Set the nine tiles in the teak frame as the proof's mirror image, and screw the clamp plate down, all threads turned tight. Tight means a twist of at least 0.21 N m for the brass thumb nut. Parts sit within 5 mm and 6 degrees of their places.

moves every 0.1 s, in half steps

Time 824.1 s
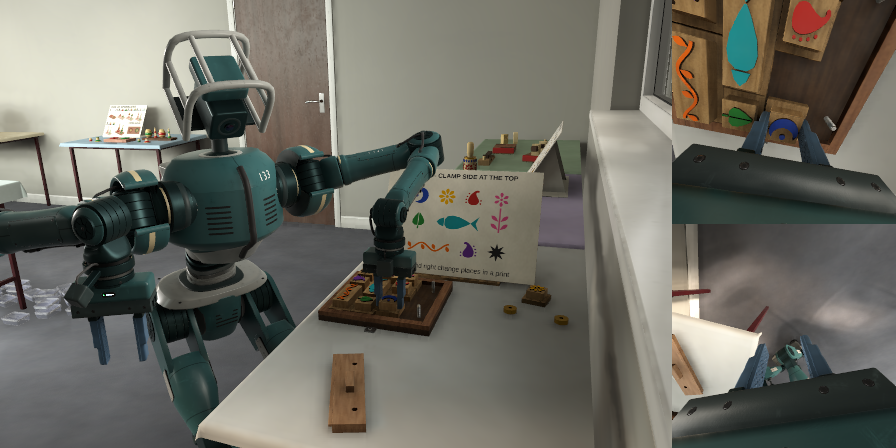C517 R412609435500600500401500490046e346567467 L524640536500600500592500462039e554562600

L494510498
L496506500
hold
hold
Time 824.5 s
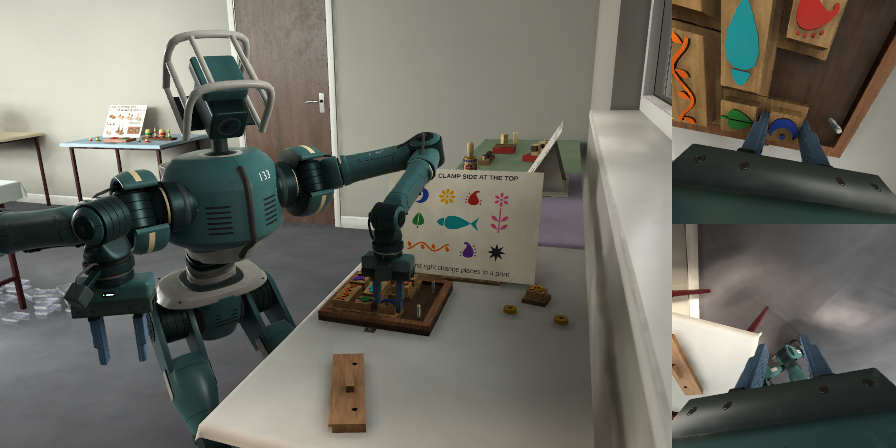C517 R412609435500600500401500490046e346567467 L523641536500600500592500462039e554563599

L500502500500500500510
L500502500500500500507
hold
hold
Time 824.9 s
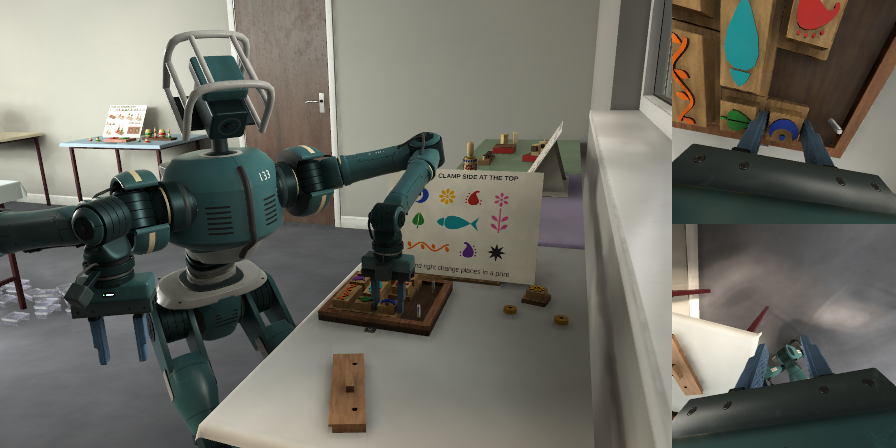C517 R412609435500600500401500490046e346567467 L523642536500600500592500462046e554563599

L500498500
L500488500
L500478500
L500468500
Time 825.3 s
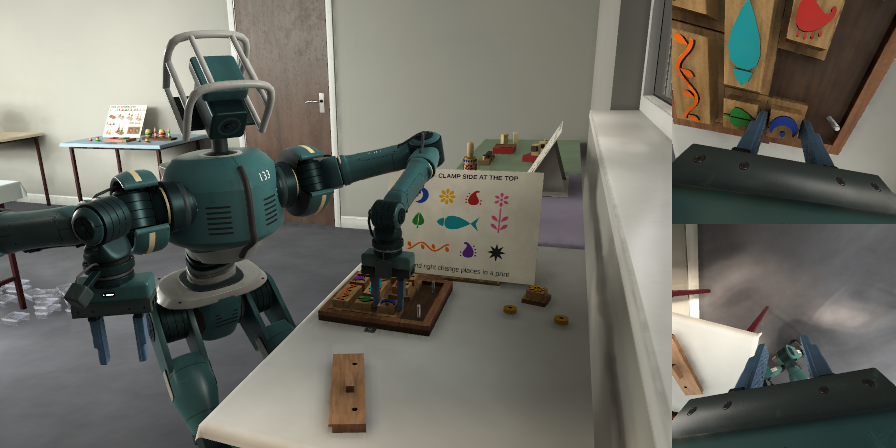C517 R412609435500600500401500490046e346567467 L523639536500600500592500462046e554562600

L504460500500500500508
L522452504e496484526
L546452508e496488538
L576466515500502500500e496502548
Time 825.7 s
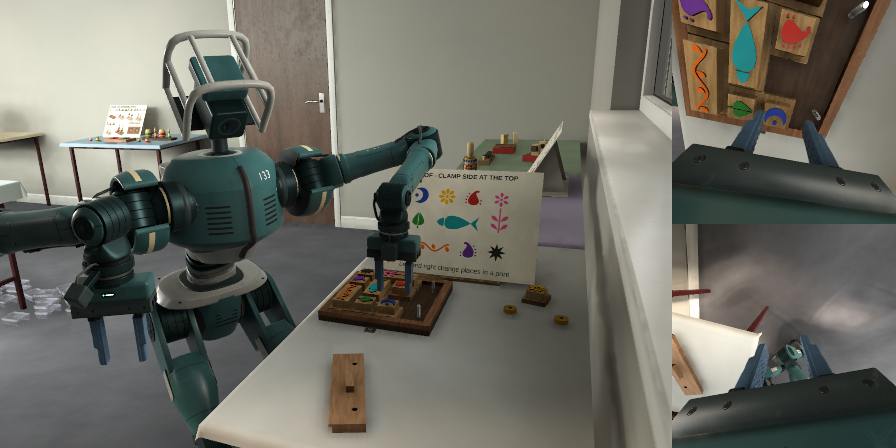C517 R412609435500600500401500490046e346567467 L528629537500600500592500462054e553559606

L600484519500506500500
L612494521500508500500
L614498521500510500500
L614502523500510498500
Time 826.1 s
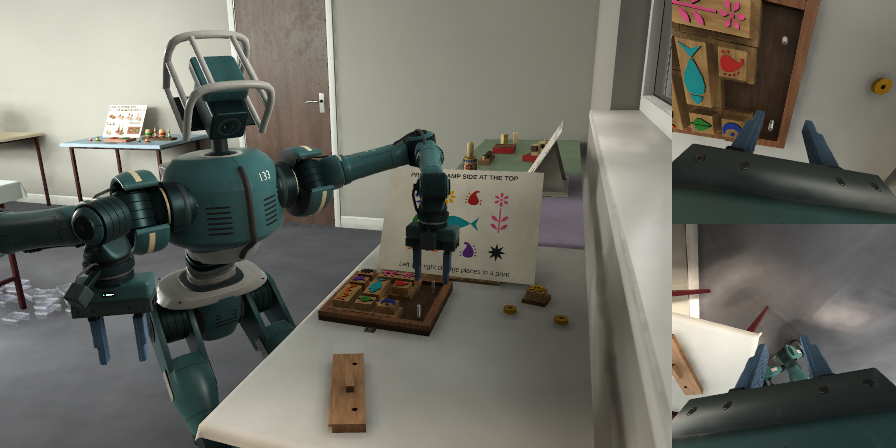C517 R412609435500600500401500490046e346567467 L551627541499600500590501456054e553563616

L614502523500510498500e498504514
L614500521500510498500
L612500519500510498500
L612502521502512498500
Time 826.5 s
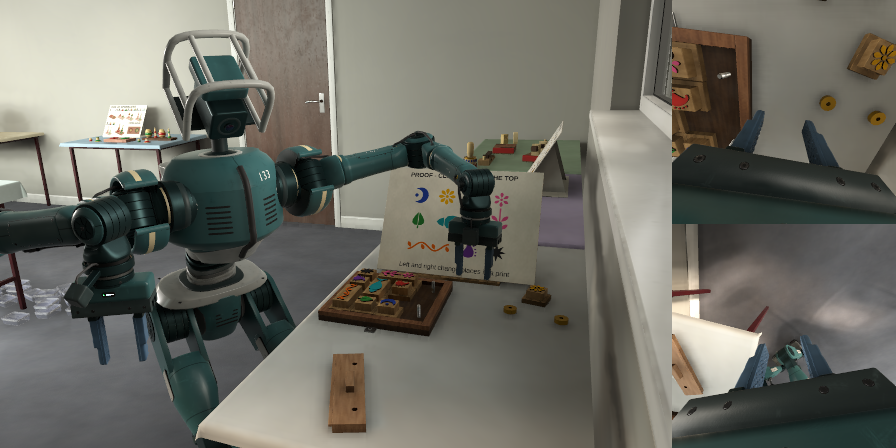C517 R412609435500600500401500490046e346567467 L576627546499600500587501450054e553565617

L614500521500512498500
L614502521500510498500
L612506519500508498500
L602518517500506498500
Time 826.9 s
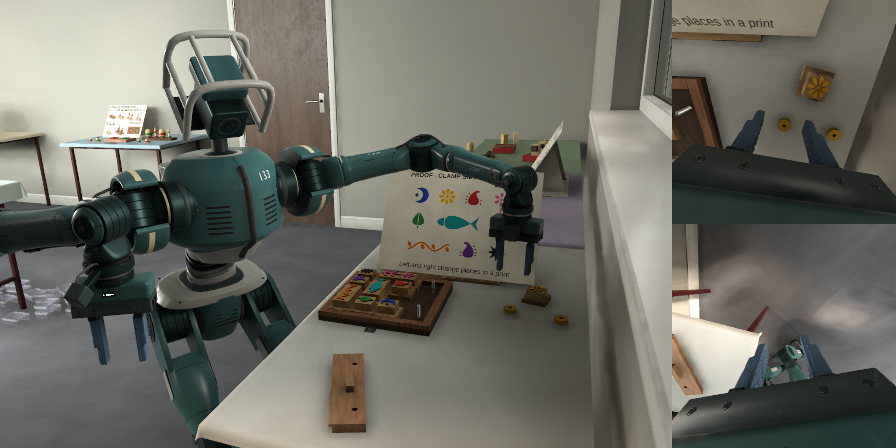C517 R412609435500600500401500490046e346567467 L601628551499600500582501443054e554566609

L590532515500504498500
L560538509
L528538502
L508526498
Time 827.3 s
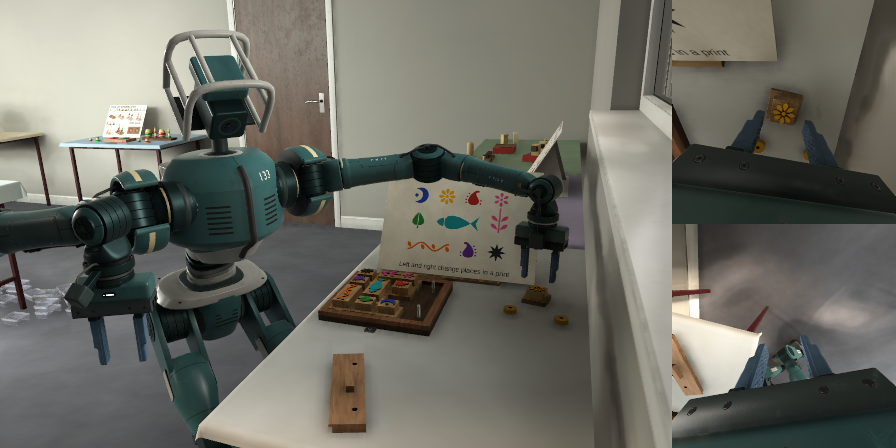C517 R412609435500600500401500490046e346567467 L614635554499600500581501442054e555571599

L502512498
L500504498
hold
hold
hold
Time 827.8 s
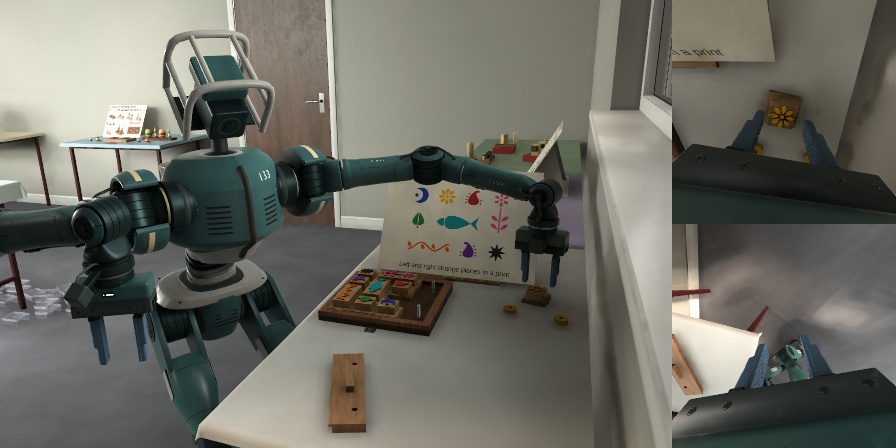C517 R412609435500600500401500490046e346567467 L614637554500600500581500442054e556571599

L498510500
L498520502
L498528502
L498530500
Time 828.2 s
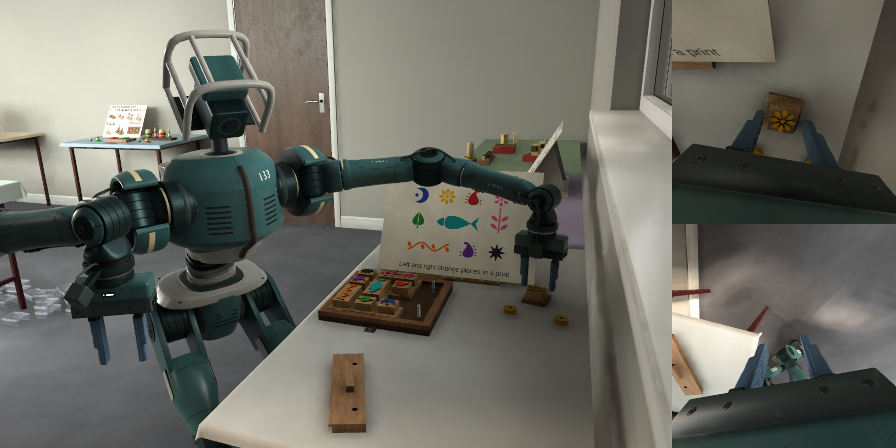C517 R412609435500600500401500490046e346567467 L614640554500600500581500442054e556573599

L500526500
L500516500
L500508500
hold
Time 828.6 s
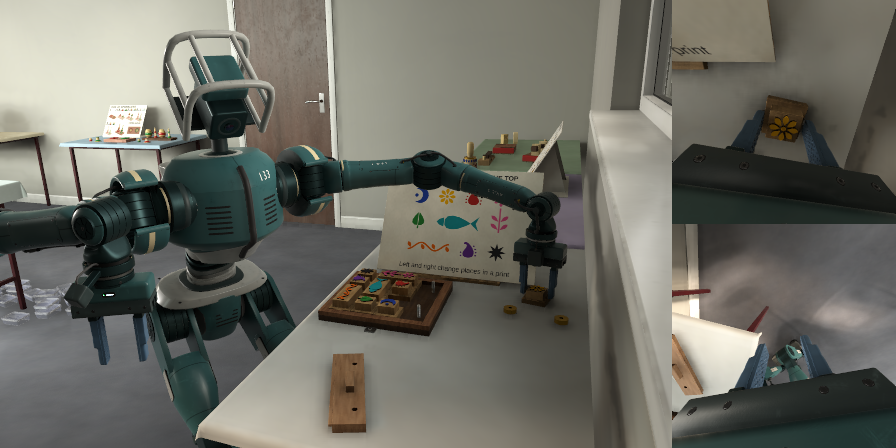C517 R412609435500600500401500490046e346567467 L614644554500600500581500442054e556574599

hold
L500500500500500500475
hold
hold
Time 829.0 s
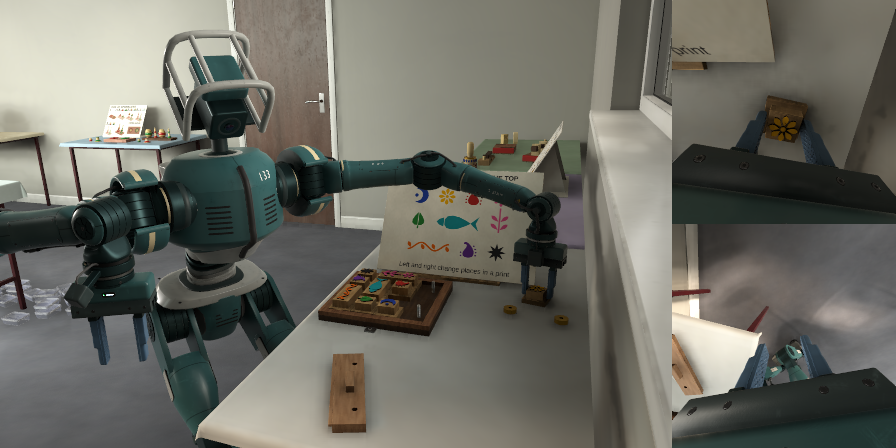C517 R412609435500600500401500490046e346567467 L614644554500600500581500442043e556574598

hold
hold
hold
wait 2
L500486500e500486498
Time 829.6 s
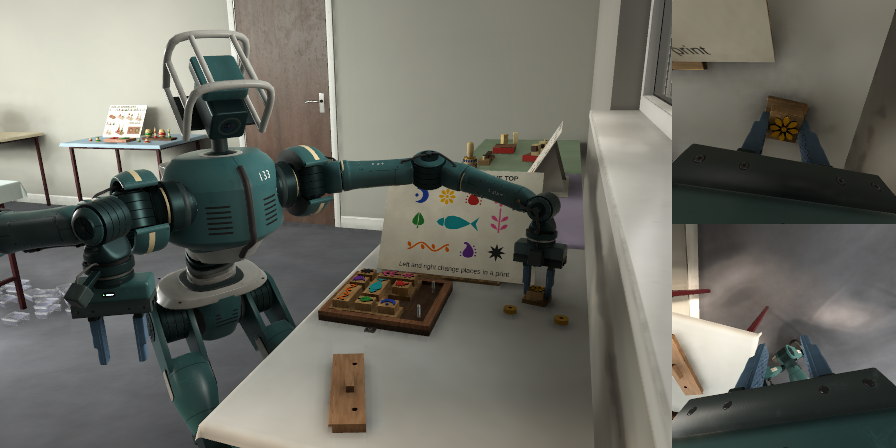C517 R412609435500600500401500490046e346567467 L614644554499600500581500442039e556574598

L498470500
L494448498
L484434500
L452434498500498500500
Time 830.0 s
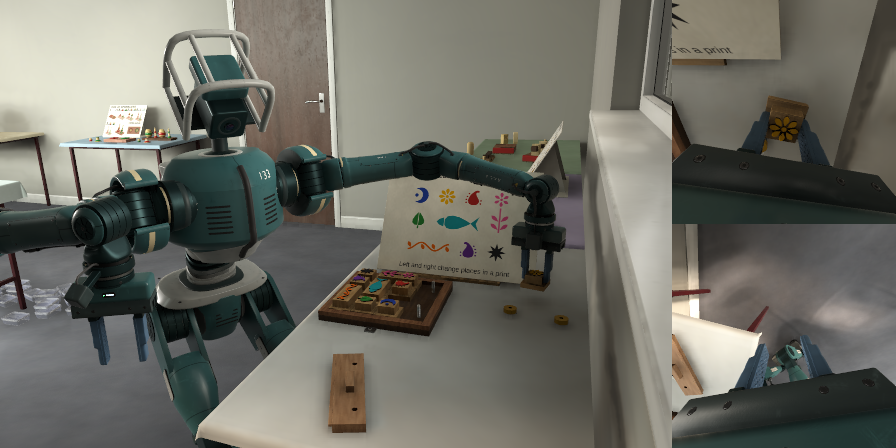C517 R412609434500600500401500490046e346567467 L611632554500600500582500442039e555569601

L418448495500494500500
L398470495500492500500
L390490495500490502500
L388500495500490502500
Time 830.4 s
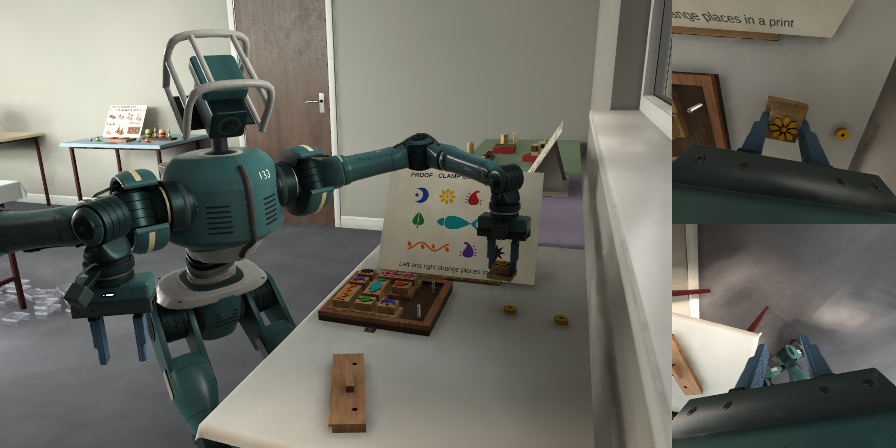C517 R412609435500600500401500490046e346567467 L589627552501600500585499447039e553566617

L388500493500490502500
L386500493502490502500
L386500493502490502500e494500520
L386502495500488502500e494496516
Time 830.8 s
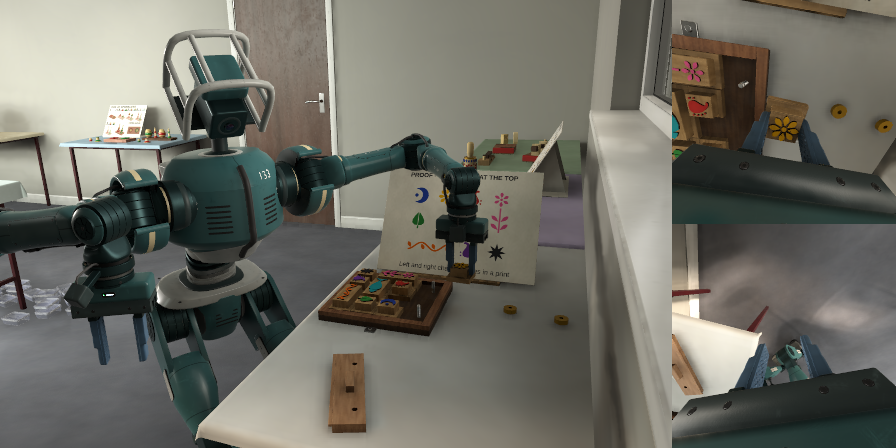C517 R412609435500600500401500490046e346567467 L564627551501600500589499454039e551567624

L386502495500488502500
L388502493500490502500
L390504493500492502500
L396514493500494502500
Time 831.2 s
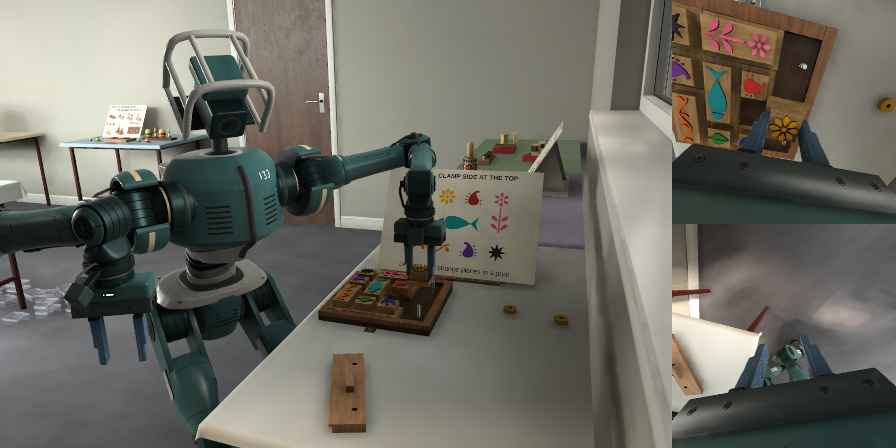C517 R412609435500600500401500490046e346567467 L540627550501600500592499460039e551566624

L408526493
L438534495
L468534500e504496486
L488524500
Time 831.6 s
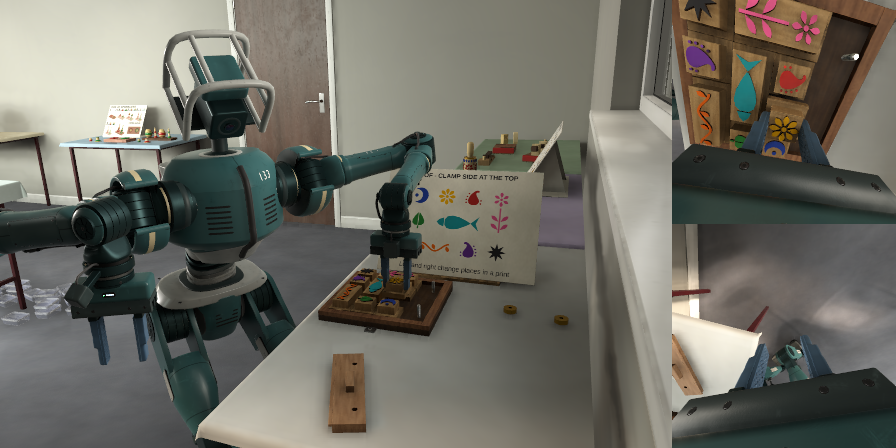C517 R412609435500600500401500490046e346567467 L529634549500600500592500461039e552565619

L496510498
hold
hold
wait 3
L502510498500498500500
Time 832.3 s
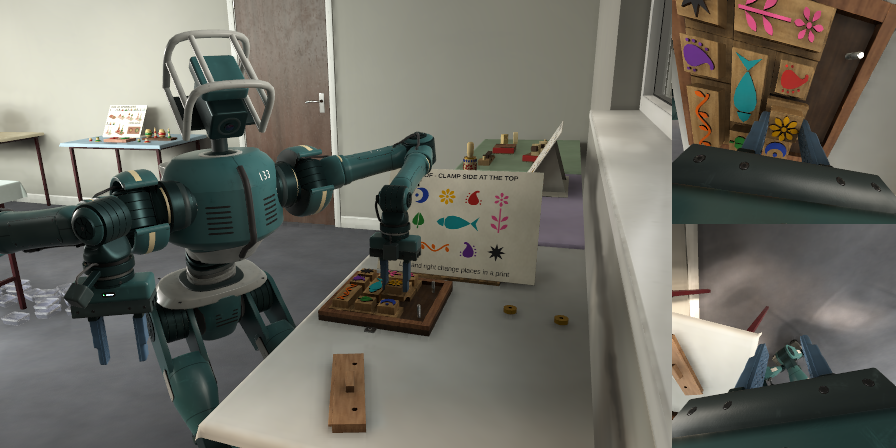C517 R412609435500600500401500490046e346567467 L529635549500600500592500461039e553565618

L504520496
L502524498
L500522500
L498516500e502514498
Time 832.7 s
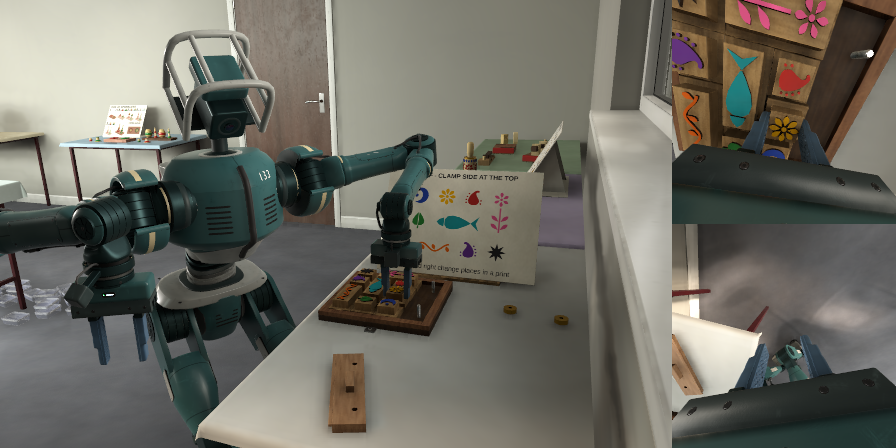C517 R412609435500600500401500490046e346567467 L529640548500600500592500462039e553566617

L496510502e502516502
hold
L498502500
hold
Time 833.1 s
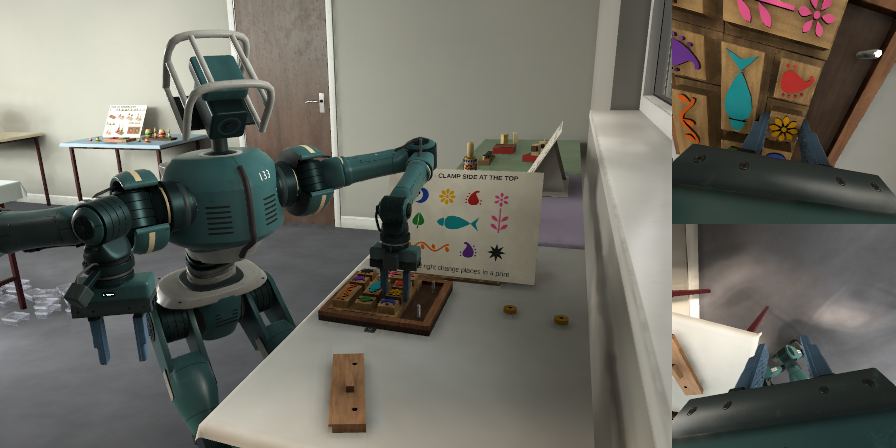C517 R412609435500600500401500490046e346567467 L529641548500600500592500462039e553568617

hold
L500502500500500502510
L500502500500500502507
L500502500500500500500
hold
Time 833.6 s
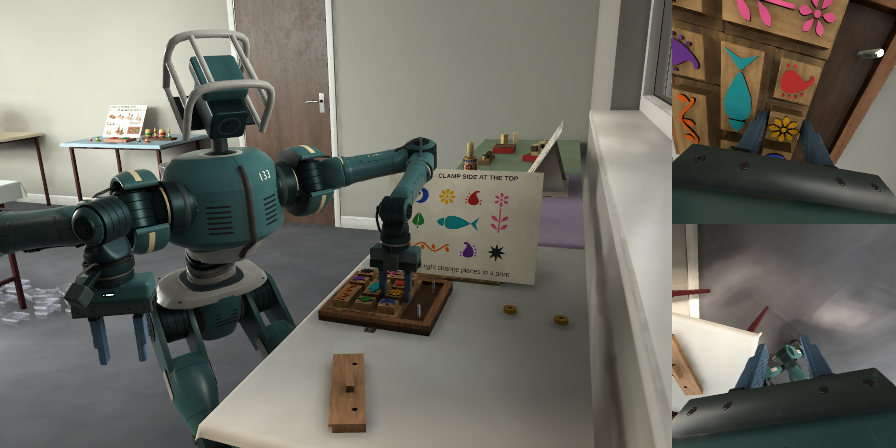C517 R412609435500600500401500490046e346567467 L529641548500600500592500462046e553569617

L500498500
L500488500
L500478500
L500468500
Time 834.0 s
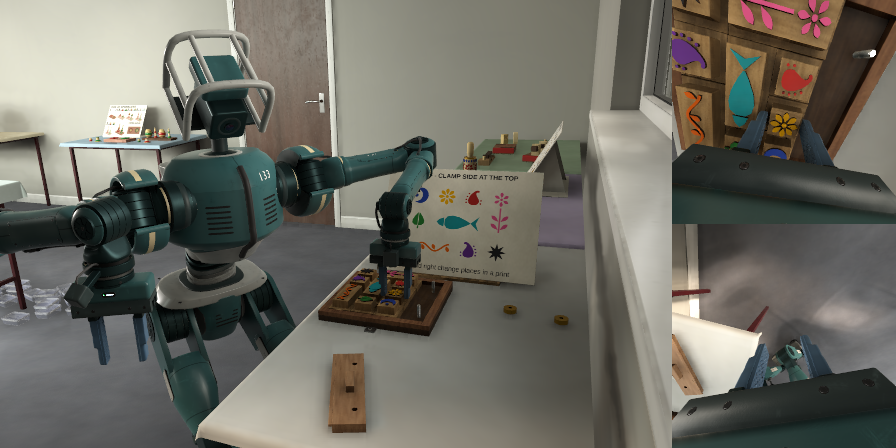C517 R412609435500600500401500490046e346567467 L529638548500600500592500462046e553568618

L500460496500500500484
L492454474
L480454448502498500500
L471466418502494500500
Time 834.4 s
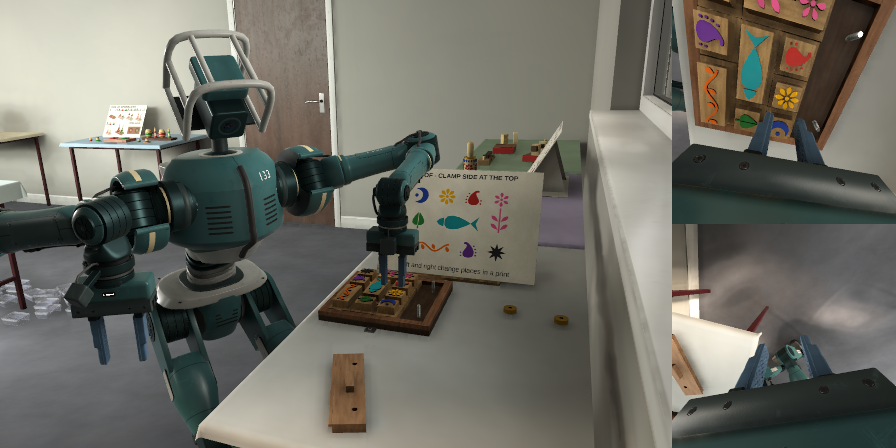C517 R412609435500600500401500490046e346567467 L526628540500600500593500463030e554563612

L463484396500490500500e497458376
L459496386500486500500
L457498384500482500500
L457500384498480500500
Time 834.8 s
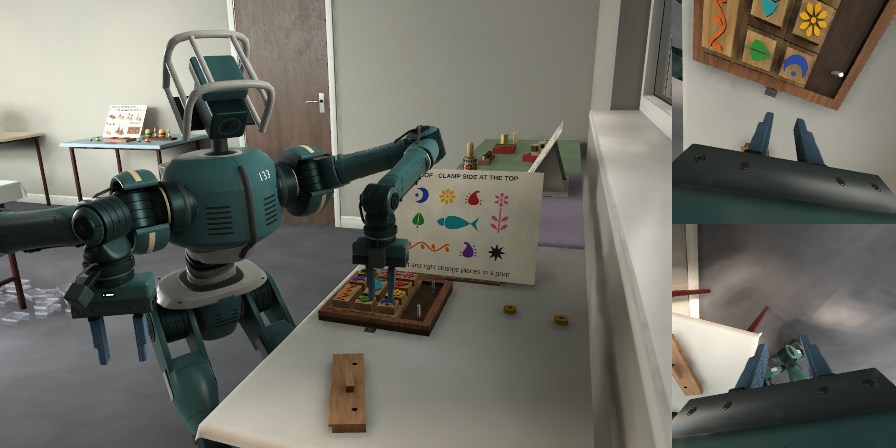C517 R412609435500600500401500490046e346567467 L517627515500600501597500474030e551557583

L459502384498482500500
L459502384498482500500e451498390
L459502384498482500500
L459500384498482500500
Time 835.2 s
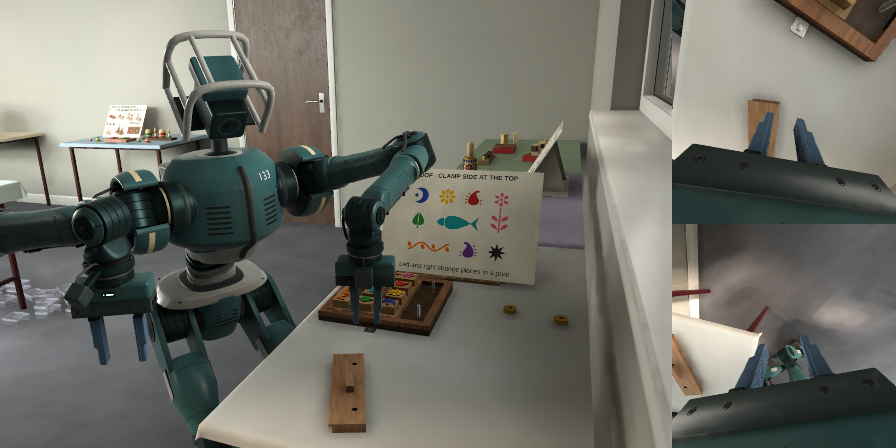C517 R412609435500600500401500490046e346567467 L507627490500600501599500487030e540556559

L459504384498482500500
L463516390498486500500
L467530404498492500500
L479540436
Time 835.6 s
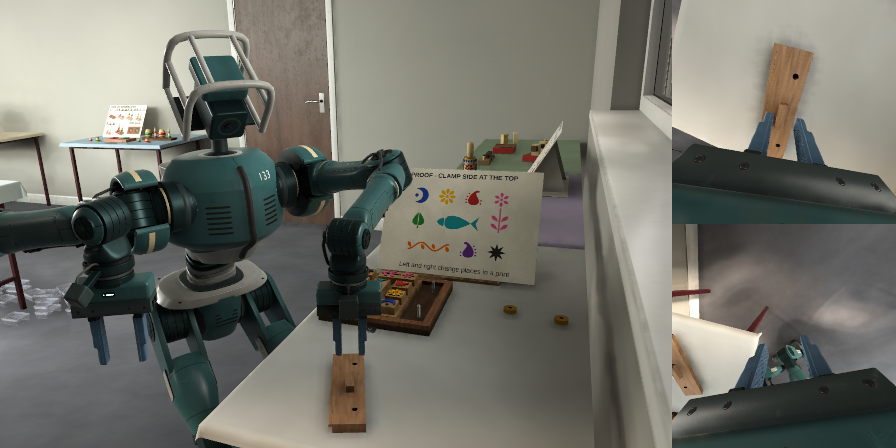C517 R412609434500600500401500490046e346567467 L499631468499600501600501496030e524563539

L492540468
L502528488
L502514496
hold
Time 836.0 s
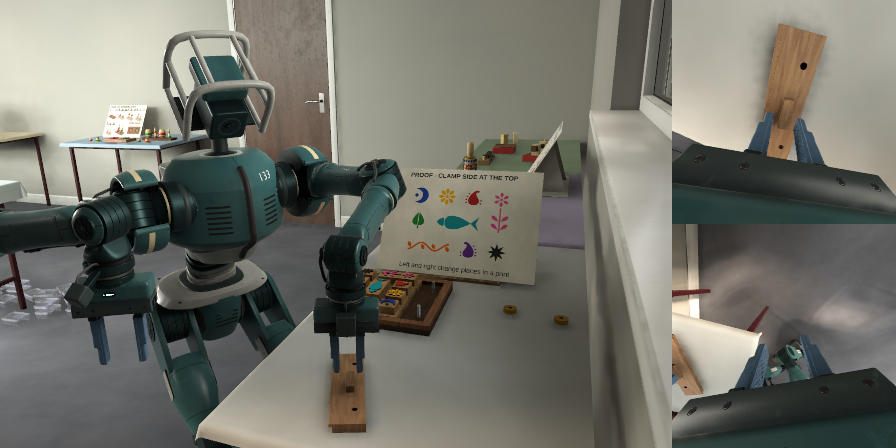C517 R412609435500600500401500490046e346567467 L499636465500600500600500496030e520567536

hold
hold
hold
L504508502
L506516502
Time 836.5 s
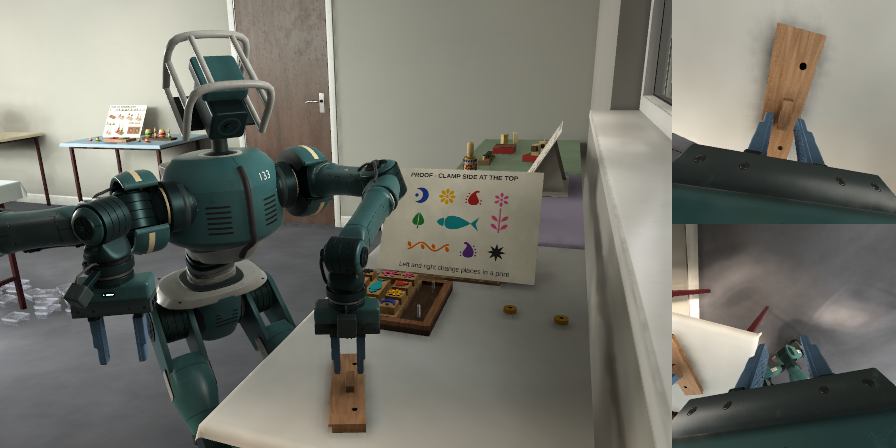C517 R412609435500600500401500490046e346567467 L499637466500600500600500496030e521568536

L504524502
L502526500500498500500
L500522500
L500516500
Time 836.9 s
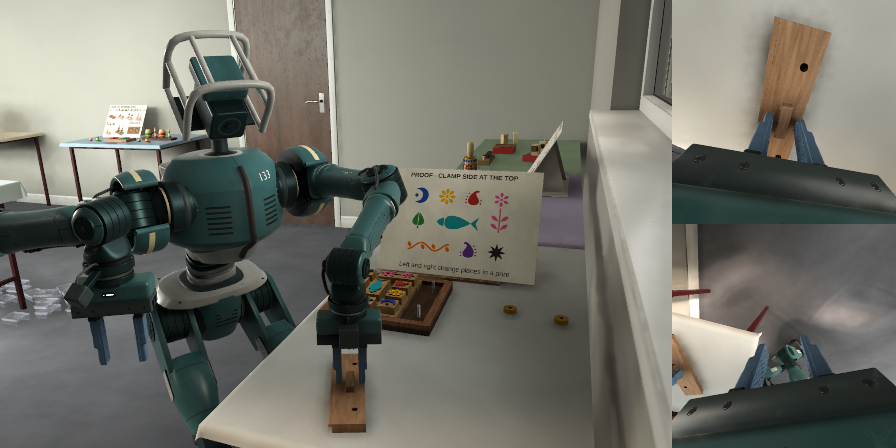C517 R412609435500600500401500490046e346567467 L499642466500600500600500497030e521570536

hold
L500502500
L500500500500500500470
hold
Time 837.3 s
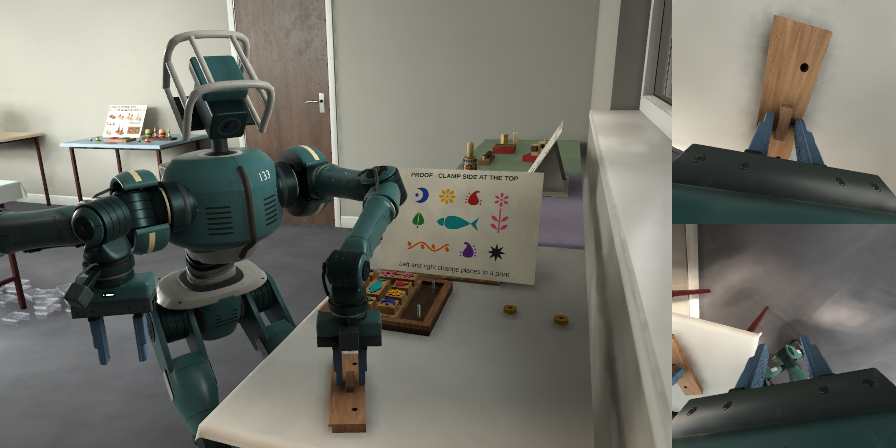C517 R412609435500600500401500490046e346567467 L500643466500600500600500497025e521571536

hold
hold
hold
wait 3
L500486500
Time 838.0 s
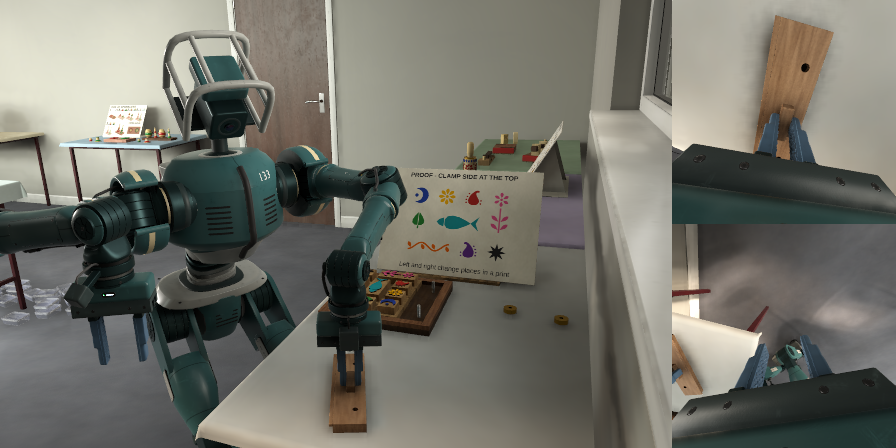C517 R412609435500600500401500490046e346567467 L500643466500600500600500497015e521571536

L500470502
L504446508
L512432522500502500500
L530436550500504500500
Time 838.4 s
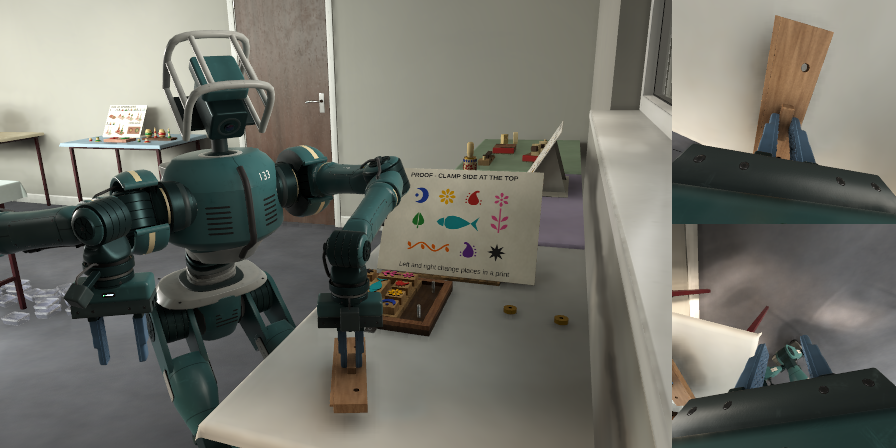C517 R412609434500600500401500490046e346567467 L501633468500600500600500496015e524565538

L545454580500508500500e567454571
L555476599502512500500e573464587
L557492603502514500500e569478593
L557500603502516500500
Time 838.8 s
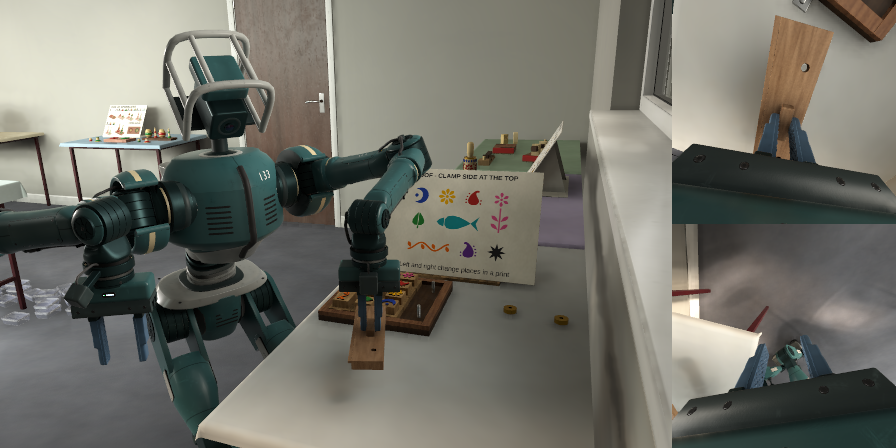C517 R412609435500600500401500490046e346567467 L512626488500600499599500488015e539557556

L559500605502516500500
L559500605502516502500
L559500605500516500500
L557500603500516500500
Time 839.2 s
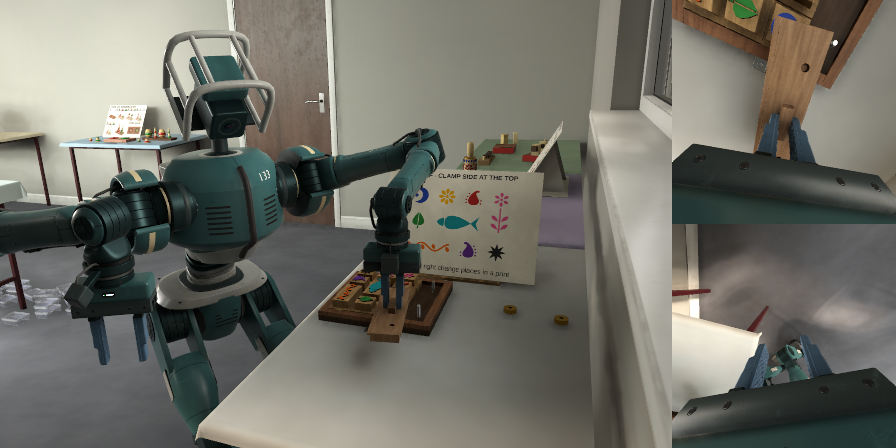C517 R412609435500600500401500490046e346567467 L524626510500600499597500476015e550558580

L557500603502516500500e523510612
L559500605502516500500e513512614
L559500603502516500500
L555502599502512500500
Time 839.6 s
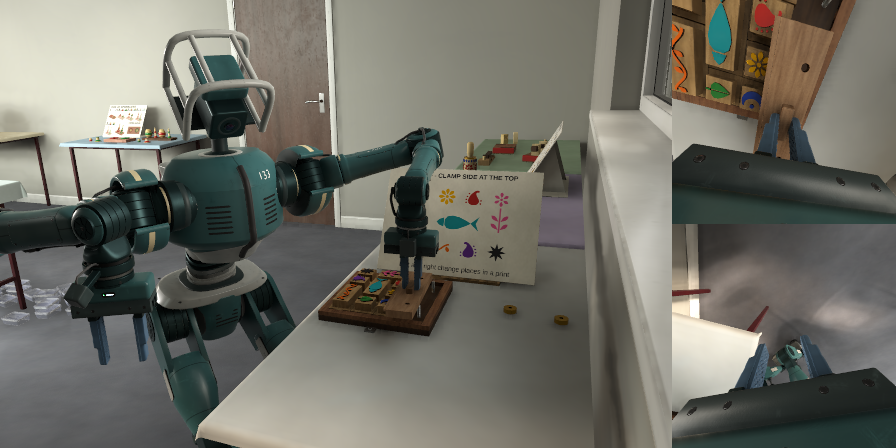C517 R412609435500600500401500490046e346567467 L537626533500600499594500465015e554561605

L549504590502508500500
L537506570
L528508546
L514508522
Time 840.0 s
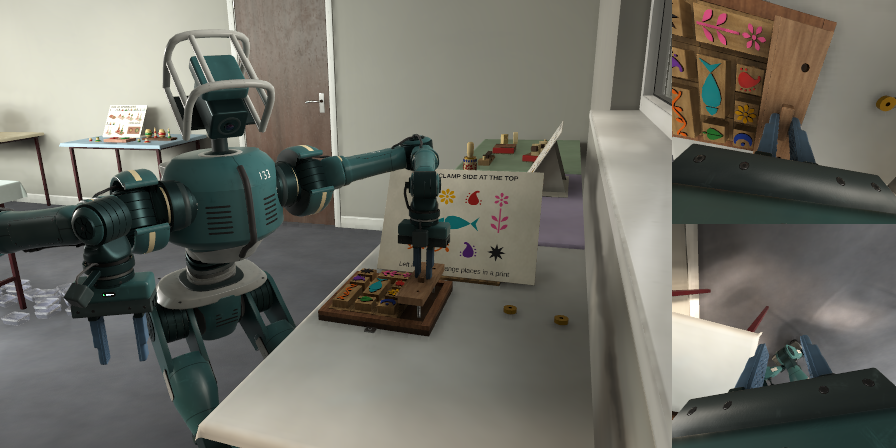C517 R412609435500600500401500490046e346567467 L545628548499600500592501461015e552568623

L504506506500500498500
hold
hold
L500500500
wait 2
L500500500
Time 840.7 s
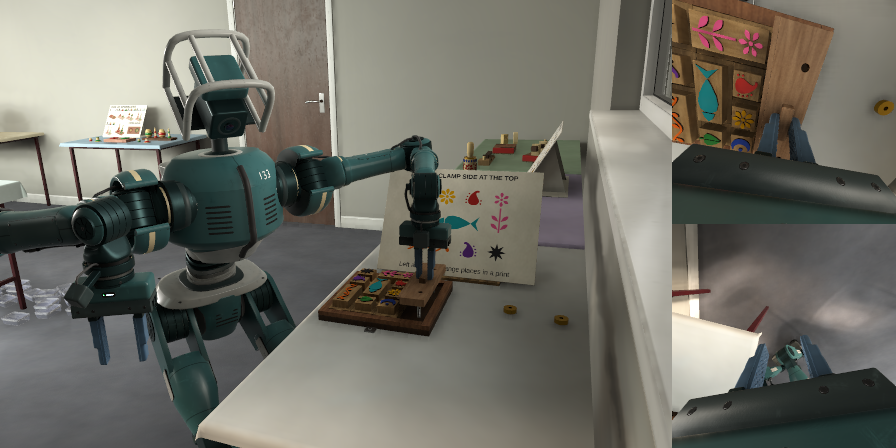C517 R412609435500600500401500490046e346567467 L546629549500600500592500461015e552568624

L498504500
L496508500
L496510500
L496510500
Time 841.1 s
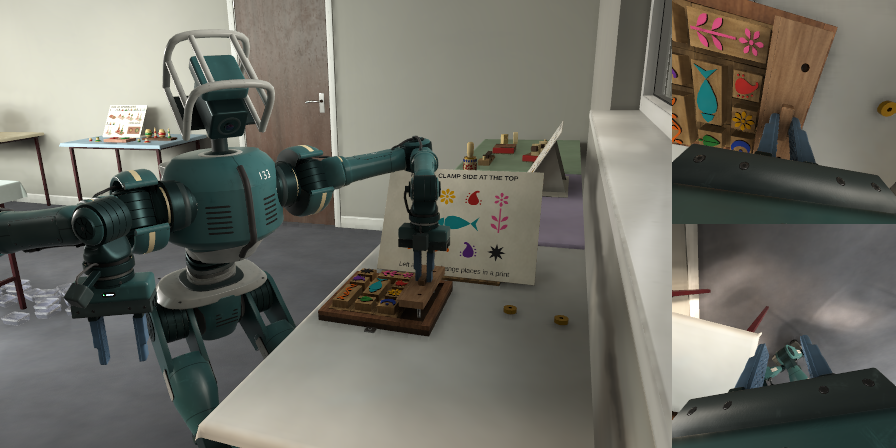C517 R412609435500600500401500490046e346567467 L545630549500600500592500461015e552569623

L498508500
L498508500
L498510500
L500510500
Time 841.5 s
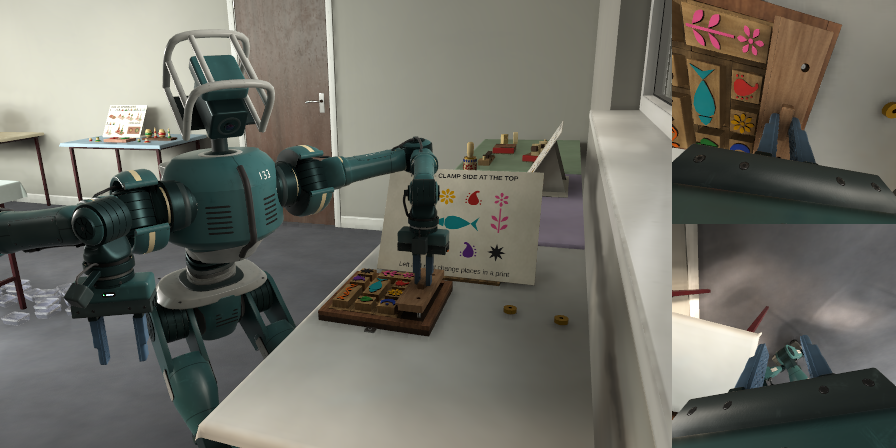C517 R412609435500600500401500490046e346567467 L545633549500600500592500461015e552569623

L500508500
L500508502
L500510502
L500510500
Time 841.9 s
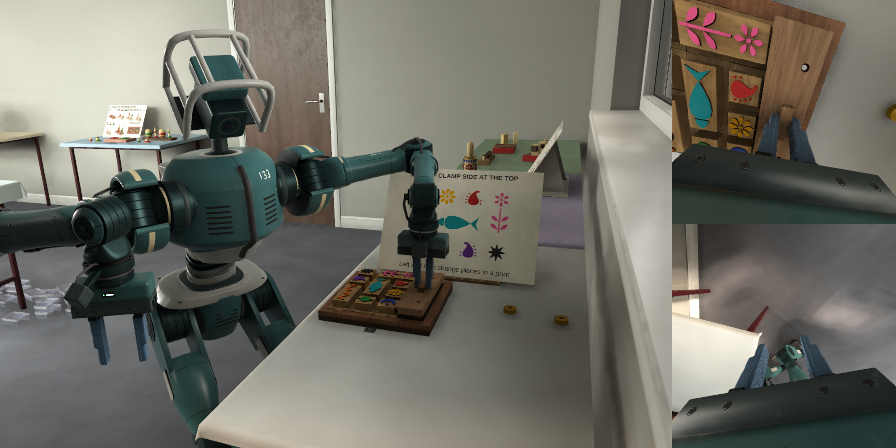C517 R412609435500600500401500490046e346567467 L545635549500600500592500461015e552570623

L500508498
L500508500
L500508500
L500508500
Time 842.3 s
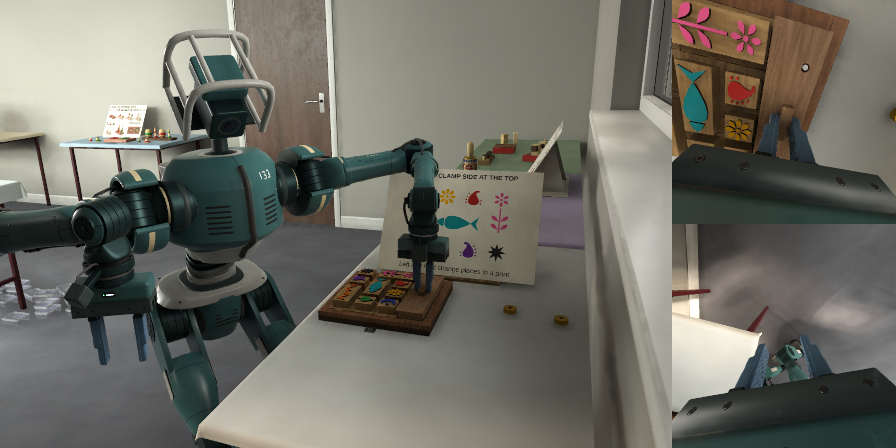C517 R412609435500600500401500490046e346567467 L545637549500600500592500461015e552570623

L500508500
L500510500
L500510500
L500508500
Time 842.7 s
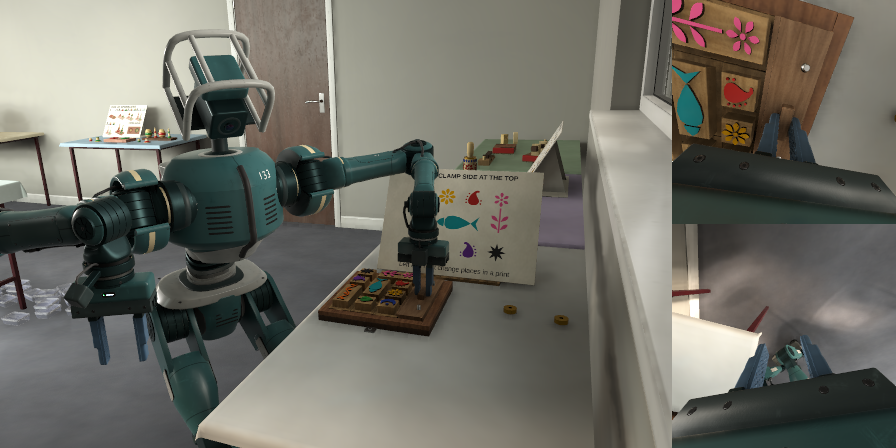C517 R412609435500600500401500490046e346567467 L545639549500600500592500461015e552571622

L500508500
hold
L500500500
hold
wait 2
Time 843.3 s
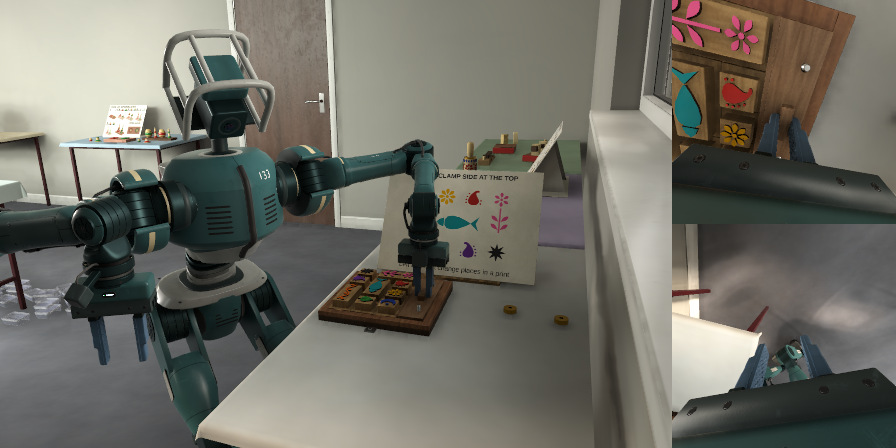C517 R412609435500600500401500490046e346567467 L545640549500600500592500461015e552571622

hold
hold
L500500500500500500513
hold
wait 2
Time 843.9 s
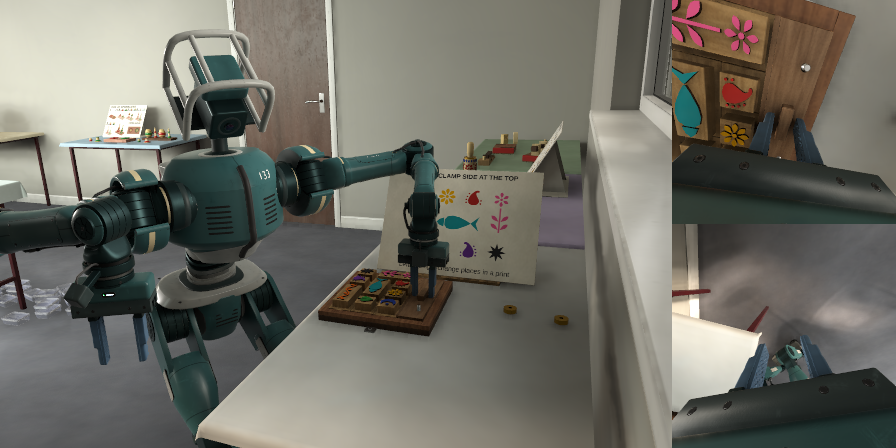C517 R412609435500600500401500490046e346567467 L545640549500600500592500461028e552571622

hold
L500492500
L500482500
L500470500
L500462500500500500514
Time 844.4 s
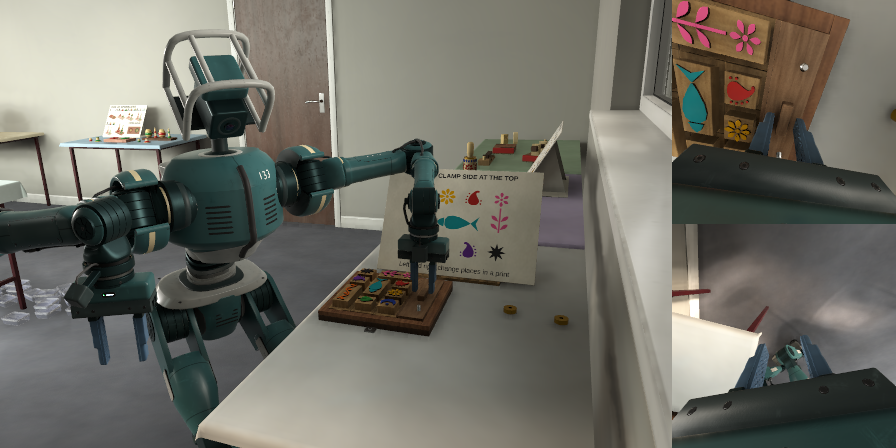C517 R412609435500600500401500490046e346567467 L545636549500600500592500461028e552570623

L518460496500496500500
L546460490500490500500
L566470487500468500500
L574484485500438500500
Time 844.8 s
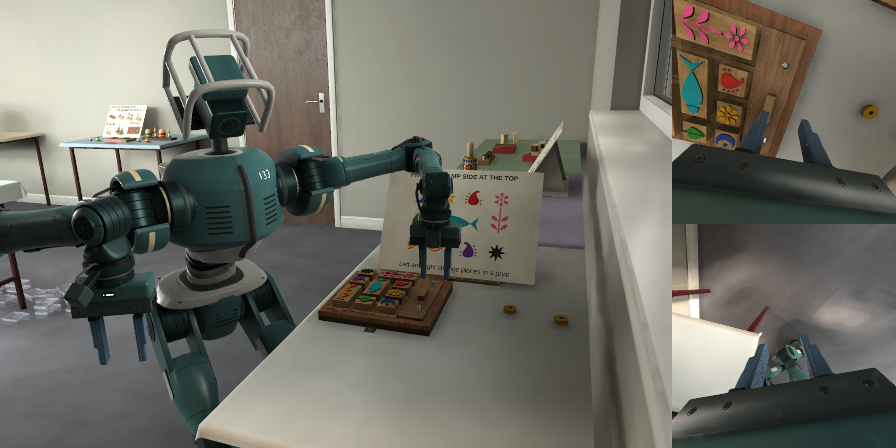C517 R412609435500600500401500490046e346567467 L554628547500600500596500472042e552569622

L574496485502420500500
L572500485502416500500e506490472
L570500485500414500500e504484474
L568500485500412500500
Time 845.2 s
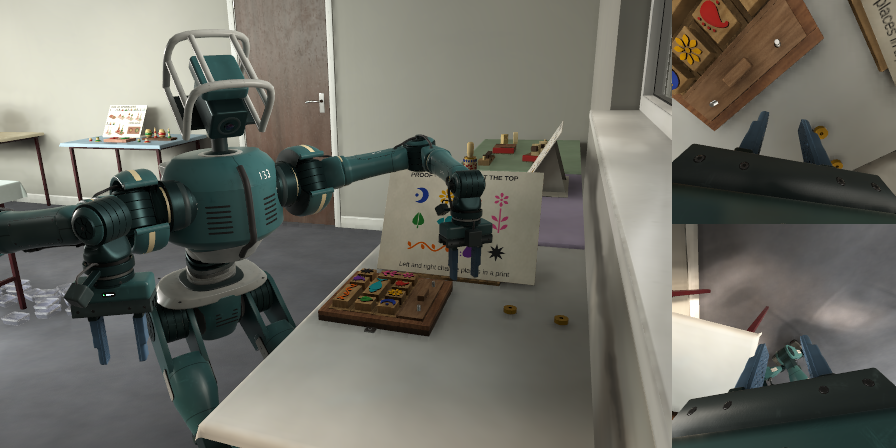C517 R412609435500600500401500490046e346567467 L569627544499600500594501534042e553567617

L570502485500414498500
L568504487500414498500
L572512485500424498500
L576526483500438500500
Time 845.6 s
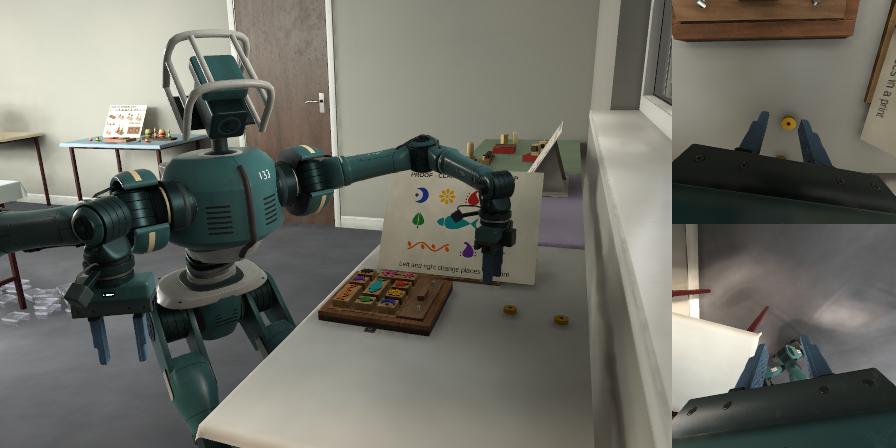C517 R412609435500600500401500490046e346567467 L585628541499600500555500584042e554566609

L560536487500460500500
L534540494500484498500
L514530498
L504516500
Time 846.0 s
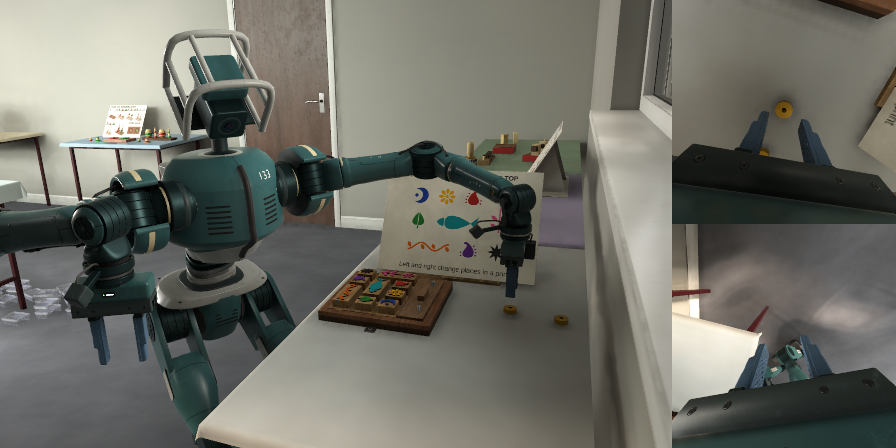C517 R412609435500600500401500490046e346567467 L594636539499600500539500592042e555569602

L500506500
hold
hold
L498516500
